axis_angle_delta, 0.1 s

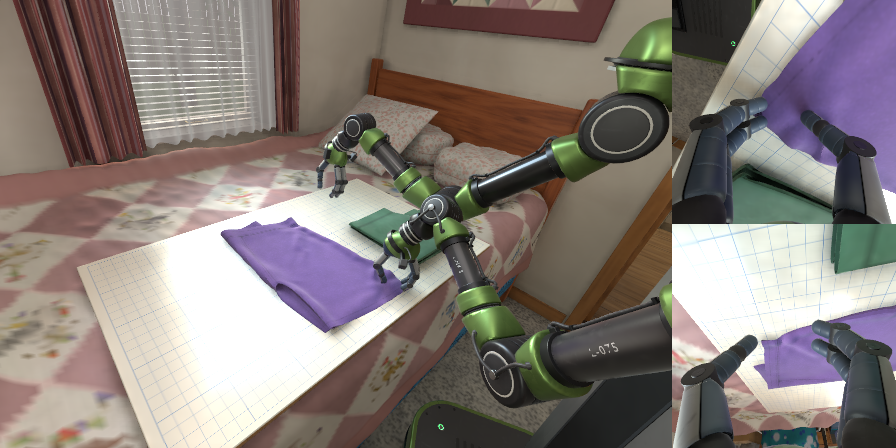R 698 -410 142, 9 19 -98, -86 52 2, 60, tips 0 -39 145, 12 38 147, -12 38 147. L 407 -177 38, -2 0 -100, 99 11 -2, 36, tips 0 27 145, 12 -26 147, -12 -26 147. Base. Camera 386 516 614, 24 -82 -53, -94 -33 9

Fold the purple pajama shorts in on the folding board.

right gripper: 6.0; thumb: 0.0 0.0 0.0; index: 0.0 0.0 0.0; middle: 0.0 0.0 0.0
left position: 0.0 0.0 -0.4; gripper: 3.7; thumb: 0.0 0.0 0.1; index: 0.0 0.0 0.0; middle: 0.0 -0.1 0.1
base: 0.0 0.0 0.0
